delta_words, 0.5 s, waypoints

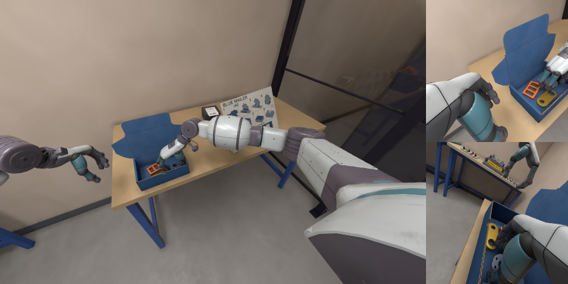R -209 628 509, -3 100 -1, -98 -3 -21, 55, tips 21 20 153, 29 94 154, 6 96 154. L -461 503 384, 27 96 -3, 20 -8 -98, 56, tips 21 -20 153, 30 -96 155, 6 -96 154. Base. Head -25 42. Camera 663, 0 67 75, 100 0 0

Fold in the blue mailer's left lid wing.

R right 2 down 15 tipaway 1 tipright 2 open 4t500499500i501507502m500500500 L left 1 down 5 away 99 tipnear 5 tipright 1 close 1t500500500i500500500m500500500 B500500500
